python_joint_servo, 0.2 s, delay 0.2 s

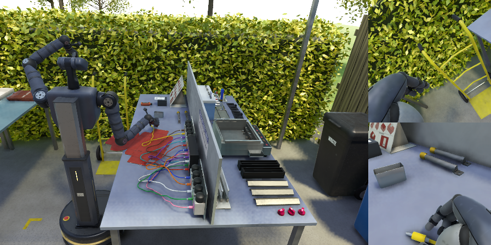R joints -3 7 41 105 24 -58 33, 467 -493 42, 53 31 -79, 50 -87 0, 10, tips 15 29 125, 16 65 126, 6 43 74, -10 40 66, -21 39 59. L joints 129 33 -82 85 91 -99 52, 531 143 589, 0 0 -100, -100 0 0, 96, tips 15 12 123, 21 -106 124, 4 -106 125, -13 -107 122, -28 -104 102. Torso joints 760. Base. Camera -1543 -631 1081, 89 -7 -45, -6 -100 4
right.servo_j([-0.061, 0.124, 0.713, 1.836, 0.422, -1.020, 0.568])
right.gripper.move(0.010)
right.move_thumb(0.015, 0.029, 0.125)
right.move_index(0.016, 0.065, 0.126)
right.move_middle(0.006, 0.043, 0.074)
right.move_ring(-0.010, 0.040, 0.066)
right.move_little(-0.021, 0.039, 0.059)
left.servo_j([2.245, 0.573, -1.430, 1.481, 1.581, -1.728, 0.911])
left.gripper.move(0.096)
left.move_thumb(0.015, 0.012, 0.123)
left.move_index(0.021, -0.106, 0.124)
left.move_middle(0.004, -0.106, 0.125)
left.move_ring(-0.013, -0.107, 0.122)
left.move_little(-0.028, -0.104, 0.102)
torso.move(0.760)
base.move(0.000, 0.000, 0.000)

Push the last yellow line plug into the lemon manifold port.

right.servo_j([-0.057, 0.121, 0.681, 1.809, 0.375, -0.965, 0.606])
left.servo_j([2.244, 0.573, -1.430, 1.479, 1.581, -1.728, 0.909])
